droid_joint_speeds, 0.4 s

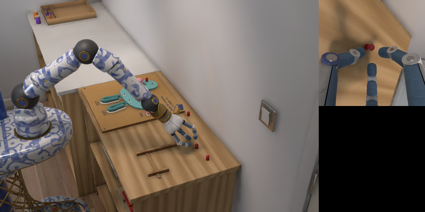R joints 21 48 -6 91 -60 -3 124, 675 -296 49, 60 -30 -74, -5 -94 34, 26, tips 0 -21 147, 18 11 147, -18 11 146. Torso joints 519. Base. Camera 45 -1510 1151, 31 77 -56, 92 -38 -2

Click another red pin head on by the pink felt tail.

[0.07, 0.18, 0.10, -0.21, -0.01, 0.06, -0.02, 0.82, 0.000, 0.000, 0.000, 0.000, 0.000, 0.000, 0.000, 0.000, 0.000, 0.000, 0.000, 0.000, 0.000]
